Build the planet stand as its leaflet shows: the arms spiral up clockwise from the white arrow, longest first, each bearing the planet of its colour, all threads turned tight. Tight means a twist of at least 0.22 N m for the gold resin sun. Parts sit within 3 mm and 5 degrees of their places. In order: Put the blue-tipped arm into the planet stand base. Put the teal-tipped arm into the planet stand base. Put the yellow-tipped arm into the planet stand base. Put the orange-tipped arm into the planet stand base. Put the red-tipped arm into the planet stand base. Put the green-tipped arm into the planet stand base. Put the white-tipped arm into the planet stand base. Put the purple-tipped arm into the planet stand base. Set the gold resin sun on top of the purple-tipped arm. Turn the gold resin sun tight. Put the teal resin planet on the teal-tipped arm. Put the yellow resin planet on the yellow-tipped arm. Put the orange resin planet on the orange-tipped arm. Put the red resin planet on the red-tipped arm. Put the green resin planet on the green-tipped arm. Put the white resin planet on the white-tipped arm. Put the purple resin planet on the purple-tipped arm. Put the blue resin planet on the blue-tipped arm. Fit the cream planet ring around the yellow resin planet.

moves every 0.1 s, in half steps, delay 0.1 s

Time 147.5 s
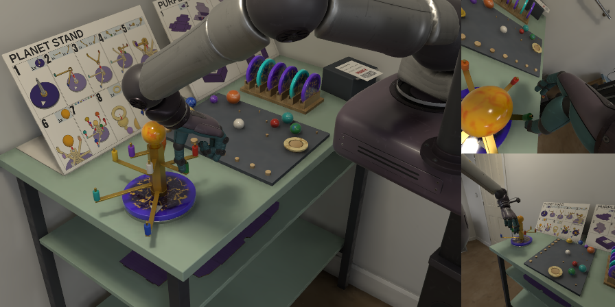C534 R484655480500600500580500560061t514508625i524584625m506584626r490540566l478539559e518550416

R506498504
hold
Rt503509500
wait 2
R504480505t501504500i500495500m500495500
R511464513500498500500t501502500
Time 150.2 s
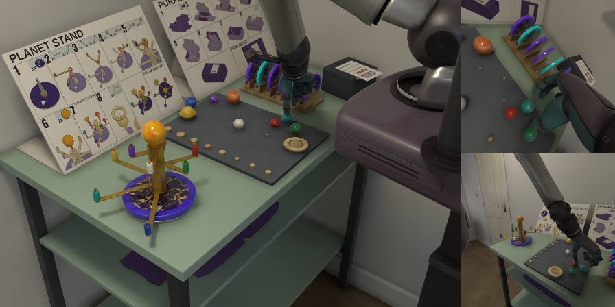C534 R537671567500600500523500597042t515518624i524575625m506575625r490540566l479539559e512547494

hold
R503500501500500500500
R503502501
R502516499
R502532499
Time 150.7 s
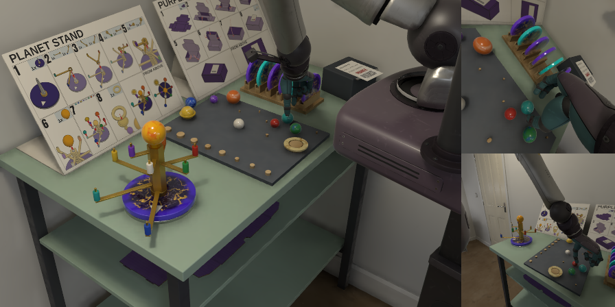C534 R537671567500600500523500597042t515518624i524575625m506575625r490540566l479539559e513547495

R502544499
R502544499
R502532499
hold
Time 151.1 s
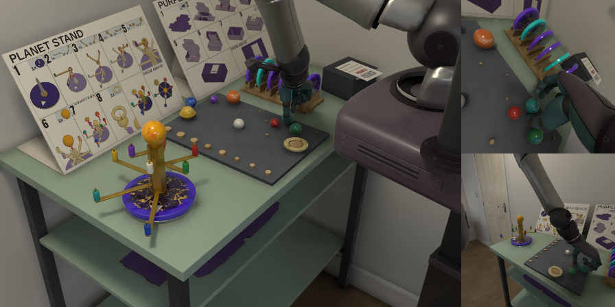C534 R537678567500600500523500597042t515518624i524575625m506575625r490540566l479539559e511552496

hold
hold
hold
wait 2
Rt500511500i500489500m500489500
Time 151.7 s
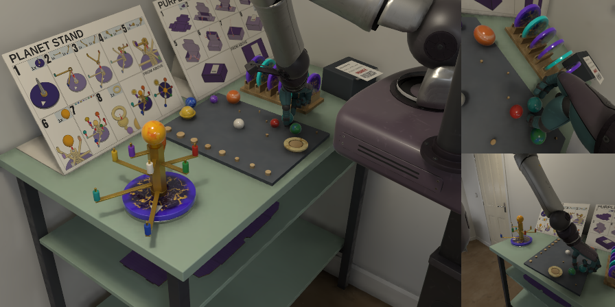C534 R537679567500600500523500597042t515518624i524575625m506575625r490540566l479539559e510555496

hold
Rt500504500i500496501m500499500
Rt500502499i500501500m500500499r500500499l500500499
Rr500500498l500500498
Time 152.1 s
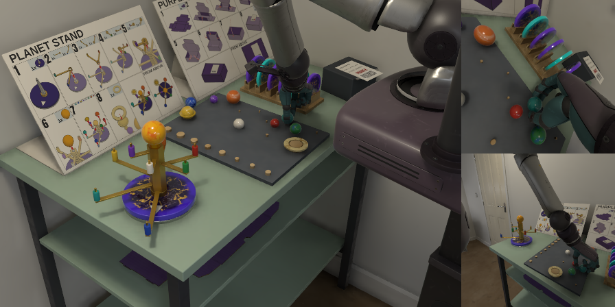C534 R537679567500600500523500597028t515525625i524568626m506569626r490540566l479539559e510555496

Rt500504499i500498499m500496499r500500497
R503496501m500497500
R503492501
R503486501l500500499
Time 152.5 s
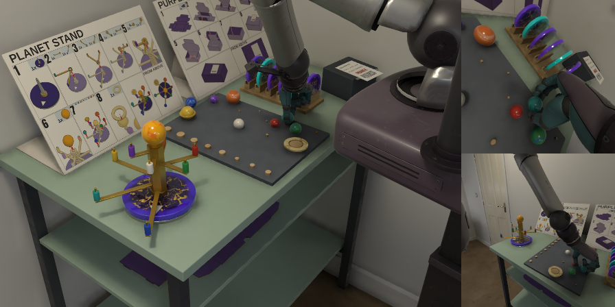C534 R537679567500600500523500597026t515526624i524568625m507567625r490540563l479539557e510555496

R502480499r500501499
R496470497
R488454493500498500500
R472444483500496500500
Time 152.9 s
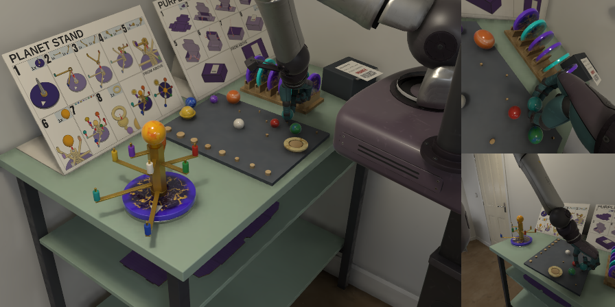C534 R537676567500600500523500597026t515526624i524568625m507567625r490541562l478539556e511552496

R453442472500494500500
R433446464500492500500
R424452459500492500500
R418454455500492500500
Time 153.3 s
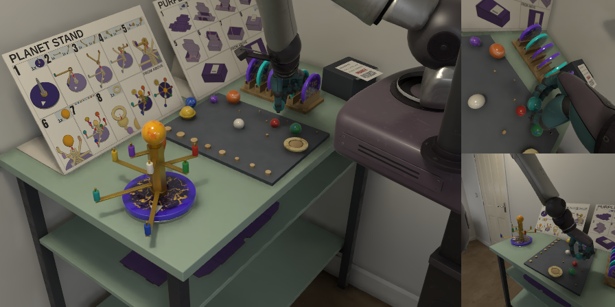C534 R529667563500600500520500598026t515526624i524568625m507567625r490541562l478539556e511544488

R418456455500492500500
R416458454500490500500
R416460456500490500500
R416462456500490500500
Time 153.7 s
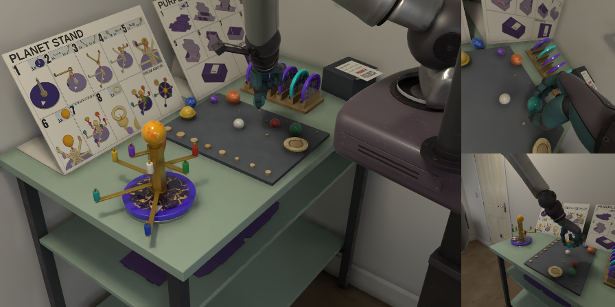C534 R516660556500600500515500599026t515526624i524568625m507567625r490541562l478539556e510540475

R416462454500490500500
R416462454500490500500
R416462454498490501500
R415462454498490501500e509486449
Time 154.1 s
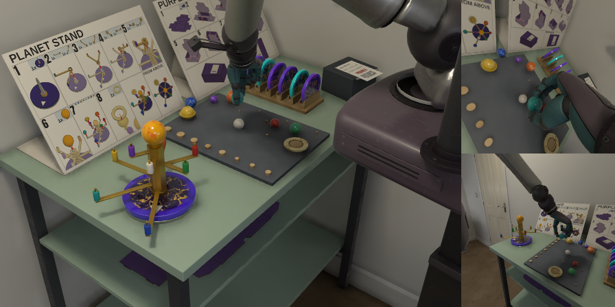C534 R502655549500600500510500600026t515526624i524568625m507567625r490541562l478539556e510538463

R416464454498490501500e510488453
R415466453500490500500e509492454
R416466450501490502500
R416468447501488502500
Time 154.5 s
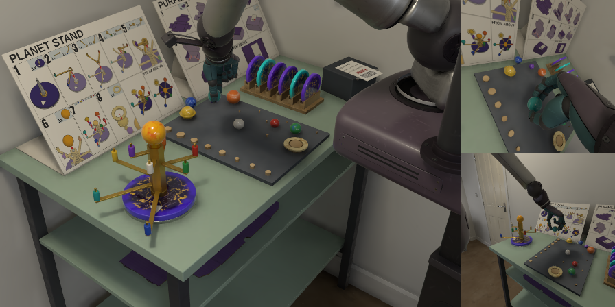C534 R488649541500600500504500600026t515526624i524568625m507567625r490541562l478539556e512536455

R418470446501486502500
R419474444500486500500
R420476441500484500500
R422480436500482500500
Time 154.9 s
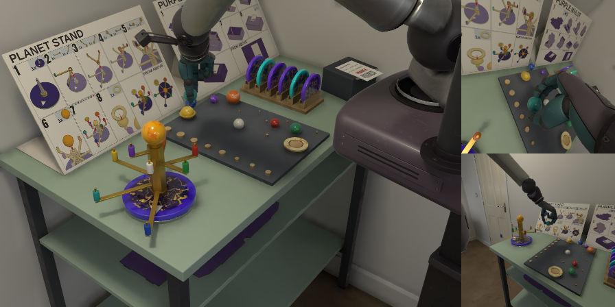C534 R475645533500600500497500600026t515526624i524568625m507567625r490541562l478539556e513535448

R423484433500480500500
R426488429500480500500t501504500i500499500
R428492426500478500500
R432498424498476501500
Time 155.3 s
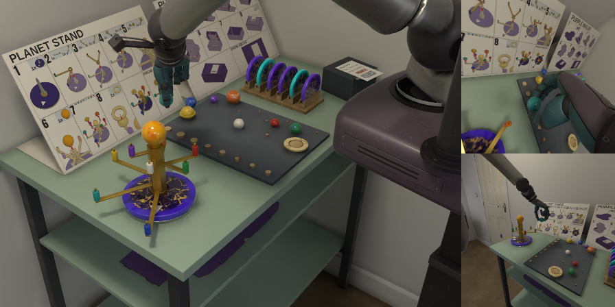C534 R462642522500600500487500599026t515526624i524568625m507567625r490541562l478539556e514536443

R436504420498474501500
R442510417498472501500
R445516415501472502500
R451520413501470502500
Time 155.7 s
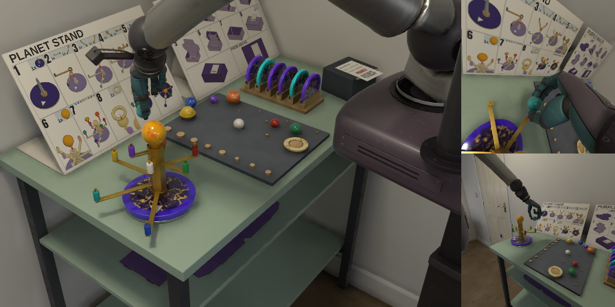C534 R451643510500600500473500596026t515527625i524568625m507567625r490541562l478539556e514537438

R454524411501468502500
R456526410500468500500
R459528411500468500500
R459530411500468500500
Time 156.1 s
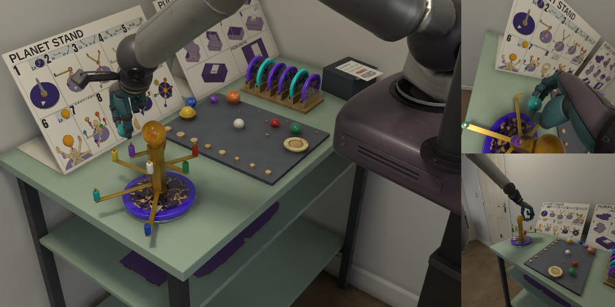C534 R444647496500600500457500590026t515527625i524568625m507567625r490541562l478539556e515539433

R458528409498468501500
R461526415498470501500
R463526420498472501500
R468522429501474502500
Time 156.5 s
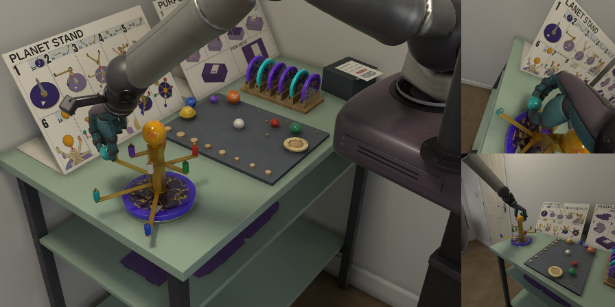C534 R437652482500600500442500582026t515527625i524568625m507567625r490541562l478539556e515542429

R473518440501478502500
R483512455501484502500
R491508473500490500500
hold
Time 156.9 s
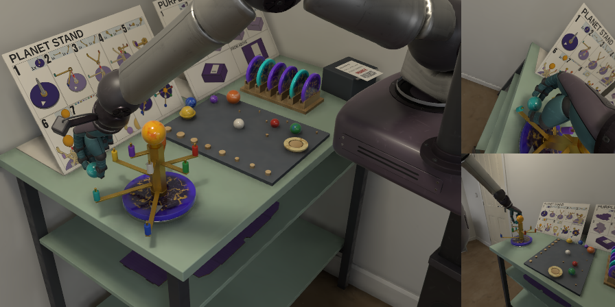C534 R432655473500600500433500575026t515527625i524568625m507567625r490541562l478539556e514545427

hold
R502498499
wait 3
R504508500
R504518498
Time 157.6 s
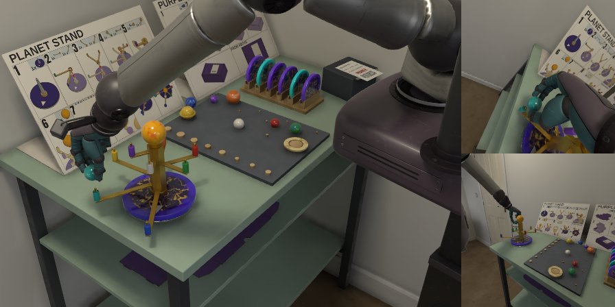C534 R432656471500600500432500573026t515527625i524568625m507567625r490541562l478539556e514546427

R504526498
R504528498
R504526498
R504522498
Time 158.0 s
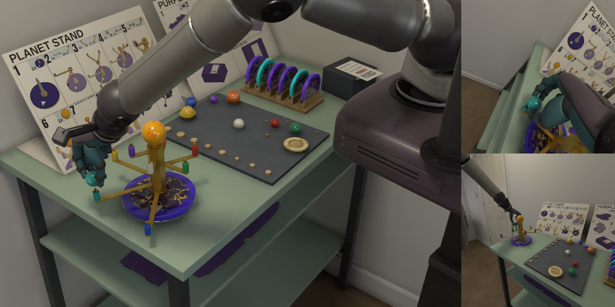C534 R432660471500600500432500574026t515527625i524568625m507567625r490541562l478539556e513548426

R504518498
R503516501
hold
R503504501
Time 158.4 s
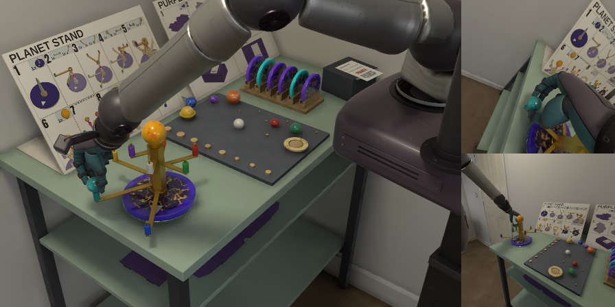C534 R432663471500600500432500573026t515527625i524568625m507567625r490541562l478539556e512551426

Rt499503499
hold
hold
Rt500502500i500499500m500499500
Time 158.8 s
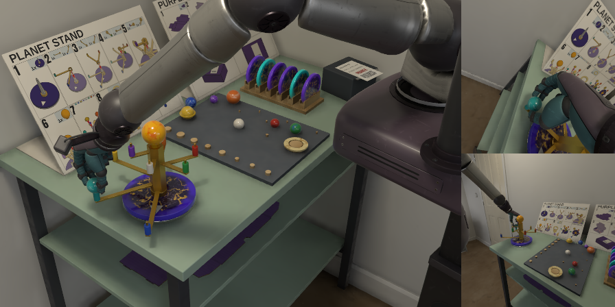C534 R432663471500600500432500574026t515526624i524568625m506567625r490541562l478539556e512552426

Rt501500500i500501500m500499500
R503498501t501498500i500502500m500502500
R503494501t500496500i500505500m500505500
R503478501t500489500i500510500m500512500r500500501l500500501
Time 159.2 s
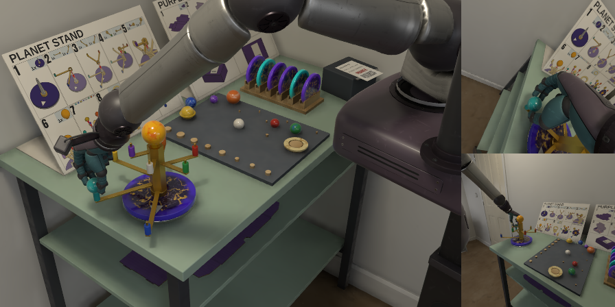C534 R432663471500600500432500574029t515525624i524570625m507568625r490541562l478539556e512552426

R502458508t500491500i500507500m500509500r500500502l500500502
R497442539496504497500
R492434580493510495500r500500502
R486440622489514492500l501500501
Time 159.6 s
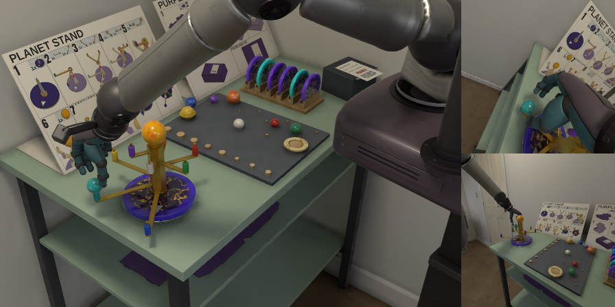C534 R432658474501600500433501574047t515516624i524577625m507578625r490541564l478539558e513548427

R484448650488516490500r500499501
R487460664487518491500r500499501
R492468671487518491500l500500501
R508480672485518492500
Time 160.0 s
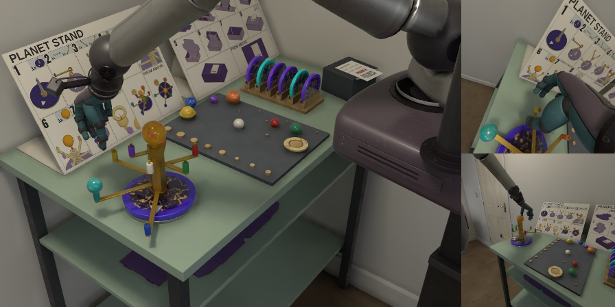C534 R429650496506600493440509580047t515515624i524577625m507578625r490540566l479539559e509542447

R523494671484520490500
R546510667484520490500
R560524660484520490500
R576536652485520492500
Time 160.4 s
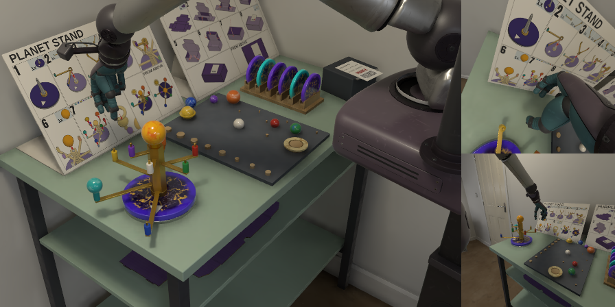C534 R432650523510598484450519584047t515515624i524577625m507578625r490540566l479539560e508544469

R586544645483520493500
R596552638484520494500
R601556633484518494500
R603560630484518494500
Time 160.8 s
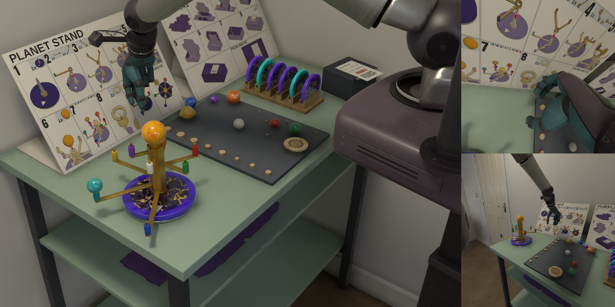C534 R445657546512596474460529587047t515515624i524577625m507578625r490540566l479539560e510548488

R602558626484518494500
R595556618486518494500
R587550606487516495500
R574542588489512496500
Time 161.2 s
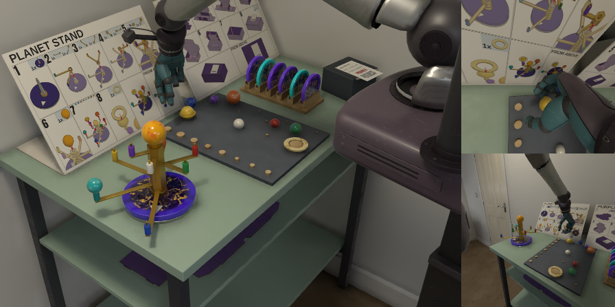C534 R461666565512593464470538588047t515515624i524577625m507578625r490540566l479539560e515555506

R558532569492510497500
R539520543
R519508522498504501500
R510502506
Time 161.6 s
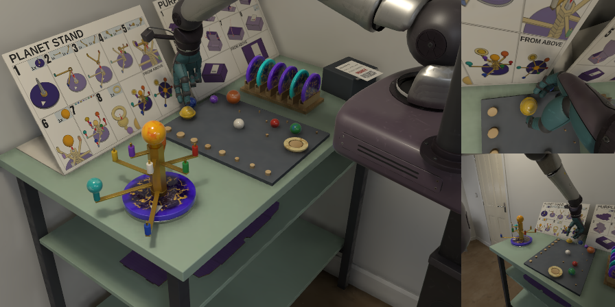C534 R469671576512591460475542587047t515515624i524577625m507578625r490540566l479539560e520563516

hold
hold
R504514494
R505530487
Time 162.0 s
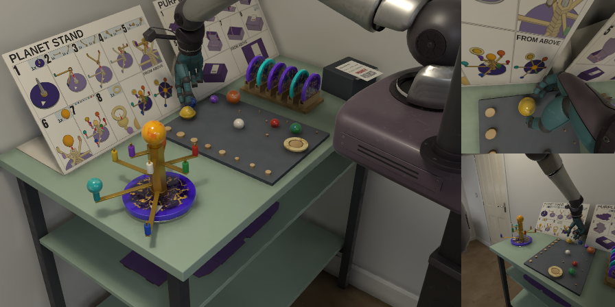C534 R470671576511591459475542587047t515515624i524577625m507578625r490540566l479539560e521563516

R506542479
R504540480
R505528487
hold
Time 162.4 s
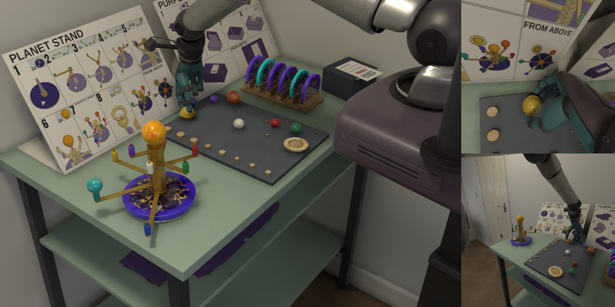C534 R470677573511591459475542587047t515515624i524577625m507578625r490540566l479539560e520565516

R503504496500500500500
Ri500502500
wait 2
Rt500512500i500489501m500488500
Rt500505500i500499501m500498500
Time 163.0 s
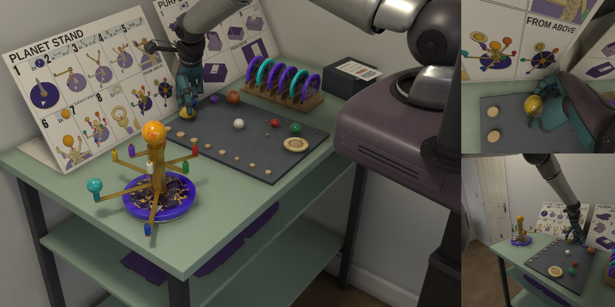C534 R470678573511591460475542587046t515516624i524577625m506577625r490540566l479539560e519566516

Rt500510499i499495500m500496499r500501498l500500498
Rt501516496i499493498m500493497r500500497
R504498498t501517496i499491498l501500497
R504492498t501513497r500500497
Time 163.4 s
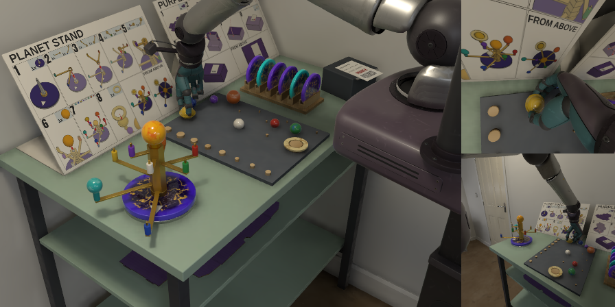C534 R470679573511591460475542587029t515526624i523570625m507571624r490540564l478539558e519566516

R503486501r500500497l501501497
R503478501m499493499
R499468494r500500497l500500498
R495454485500498500500t501513497l500500498
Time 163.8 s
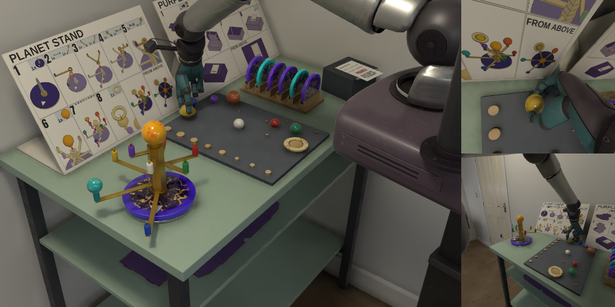C534 R470677573511591459475542587029t515526624i523570625m506570625r491540561l479540555e519565516

R485446465500494500500r500500497l500500498
R473446444500488500500
R466456425497486499500m500494498r499501498l500501498
R461462415497484499500
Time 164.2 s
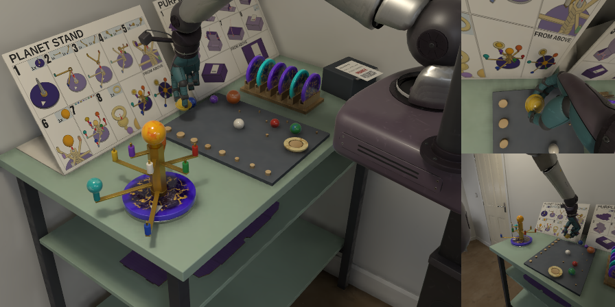C534 R467669567513591460472542586029t515525624i523569625m506570625r491540558l479540553e519558512

R459468411497484499500
R456468410500482500500r500502499l500501499
R455472408499482498500
R455474408497482499500
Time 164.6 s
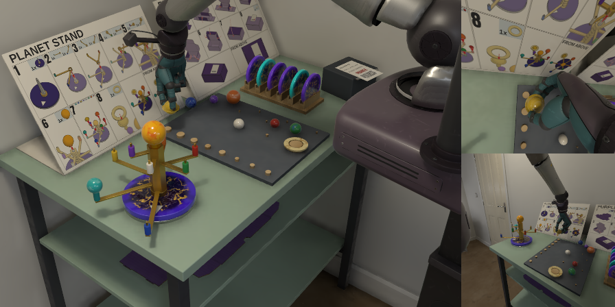C534 R460664554517590461465543583029t515525624i523569625m506569625r490542556l478542551e516552505

R456474406497482499500
R457476407498482501500
R457476407498482501500
R455476408498484501500
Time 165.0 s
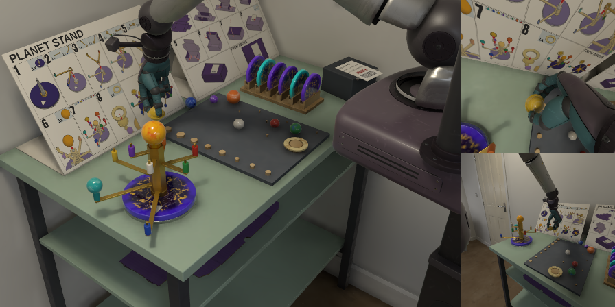C534 R453661539521590462457544579029t515525624i523569625m506569625r490543556l478542551e513548497

R457476407497484499500
R457476407499484498500
R455474408499482498500
R454474406500482500500
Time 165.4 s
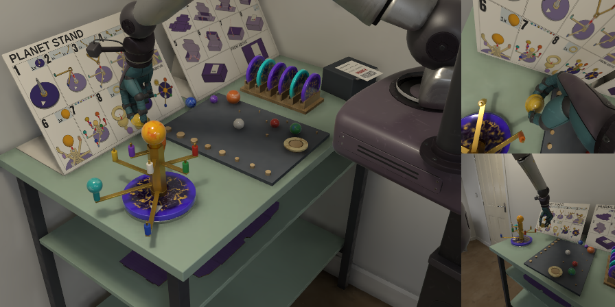C534 R446657524525590463450545574029t515525624i523569625m506569625r490543556l478542551e511545489

R456476410498484501500
R462478416498484501500
R467480427497486499500
R472482438500488500500
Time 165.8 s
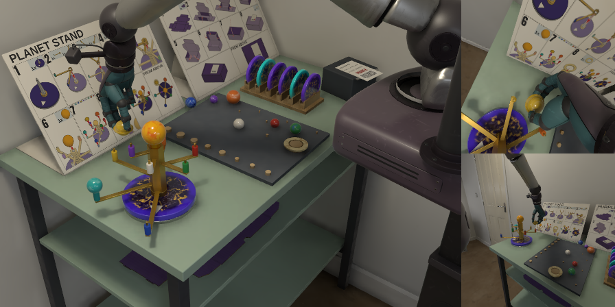C534 R439654510528589465443545569029t515525624i523569625m506569625r490543556l478542551e510544482

R480488454500492500500
R490492471
hold
hold
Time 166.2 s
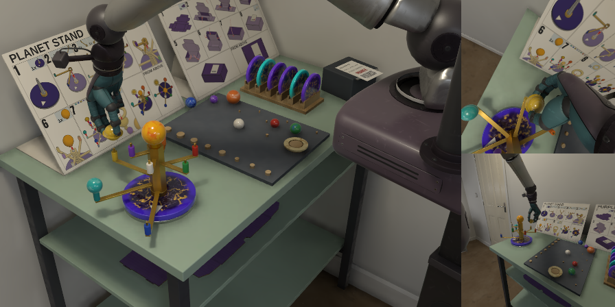C534 R435652503530589466441545567029t515525624i523569625m506569625r490543556l478542551e509544478

R502498499
R502498499
hold
R502504499
R502512499
R501520497
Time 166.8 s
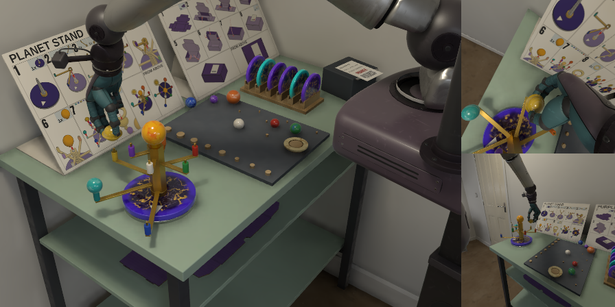C534 R435652503530589466440545566029t515525624i523569625m506569625r490543556l478542551e508544478

R503526496
R503526496
R504524498
R503522501
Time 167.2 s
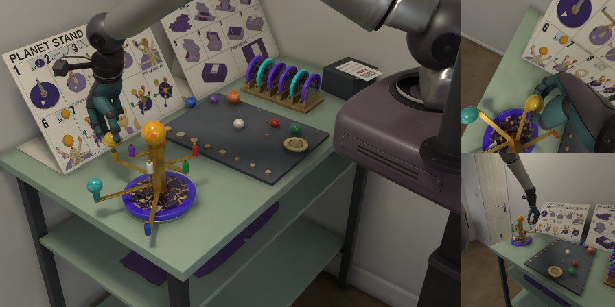C534 R435656503530589466440545566029t515525624i523569625m506569625r490543556l478542551e507547478

R503518501
R503512501
hold
Rt500513497i499494499
